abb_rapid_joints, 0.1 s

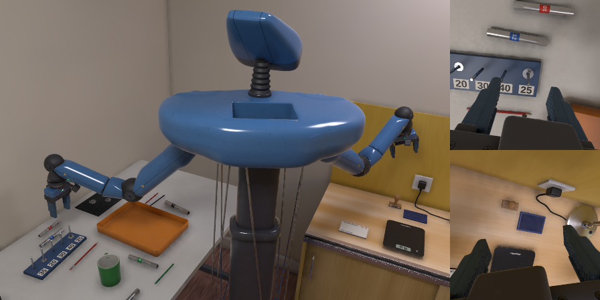R joints 56 50 82 0 -110 -56, 442 -751 300, 21 -31 -93, -3 -95 31, 94. L joints 87 39 76 0 -112 -22, 112 790 151, 1 6 -100, 91 -42 -2, 60. Torso joints 665. Base. Camera -1201 121 1101, 90 -1 -44, 0 -100 3
T_ROB_R: MoveAbsJ [55.9,50.0,81.7,0.0,-109.8,-55.9], vmax, fine, tool0;
T_ROB_R: g_MoveTo 94.0;
T_ROB_L: MoveAbsJ [86.9,39.3,76.1,0.2,-111.7,-22.0], vmax, fine, tool0;
T_ROB_L: g_MoveTo 60.2;
Set_torso [664.5];
Set_base [0.0,0.0,0.0];

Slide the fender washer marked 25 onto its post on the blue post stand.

T_ROB_R: MoveAbsJ [55.9,50.1,81.6,0.0,-109.8,-55.9], vmax, fine, tool0;
T_ROB_L: MoveAbsJ [86.8,40.1,75.9,0.1,-111.4,-21.9], vmax, fine, tool0;
